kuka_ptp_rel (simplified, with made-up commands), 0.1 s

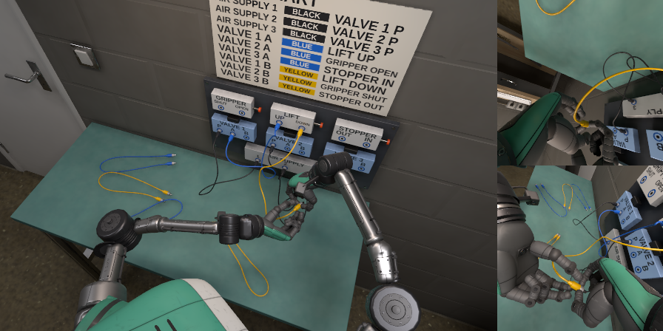R joints 124 30 -97 69 119 -85 -18, 570 -106 226, -25 -21 -95, 46 84 -30, 1, tips 19 35 106, 19 57 107, 7 45 63, -10 43 56, -22 42 51. L joints 89 31 -68 117 50 -56 -99, 549 -92 239, 89 -45 5, 23 54 81, 29, tips 15 -25 124, 23 -69 125, 6 -69 126, -10 -40 66, -22 -39 59. Torso joints 178. Base. Camera 50 -138 1104, 56 20 -80, 34 -94 -1

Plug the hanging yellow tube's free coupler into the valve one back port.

R: GRIP(0.0)
L: GRIP(25.3)
L: SET_thumb({thumb_x 0.0, thumb_y -3.5, thumb_z -0.1})
L: SET_index({index_x -0.4, index_y 1.4, index_z 0.0})
L: SET_middle({middle_x 0.0, middle_y 3.9, middle_z -1.0})
